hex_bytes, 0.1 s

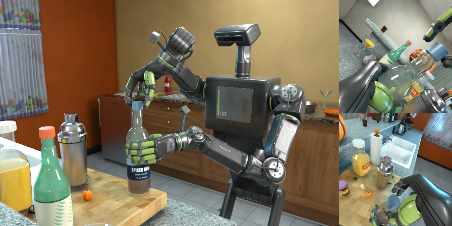R -95 162 912, -19 94 -29, -82 2 58, 45, tips 15 17 124, 24 77 125, 6 77 125, -10 40 66, -22 39 59. L -119 294 913, -100 5 5, 5 3 100, 50, tips 17 -15 123, 21 -81 124, 4 -79 126, -12 -82 121, -27 -91 108. Camera 513, 0 21 98, 100 0 0

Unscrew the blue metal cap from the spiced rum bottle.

8008008008008008008758008008008008008008008008008008008008008008007E07FE805800800800A2E800800800800800800800800800800800800800800800
